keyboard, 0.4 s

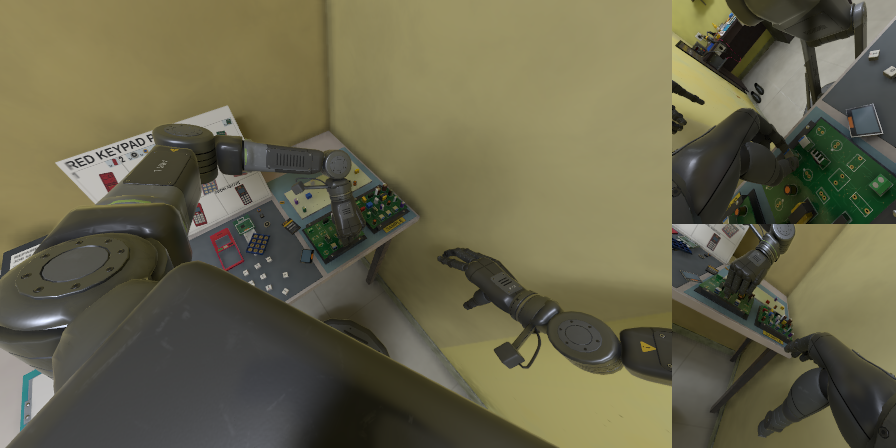R 278 518 166, -12 95 27, -37 -30 88, 96, tips 15 -12 123, 21 106 124, 4 106 125, -13 107 122, -28 104 102. L 18 581 314, 2 100 1, -34 0 94, 1, tips 20 -36 124, 16 -59 125, 7 -45 62, -10 -43 56, -22 -42 51. Base. Head 26 57. Camera 1423, 0 85 53, 100 1 0

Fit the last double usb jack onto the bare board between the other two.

L> a1 f9 x1
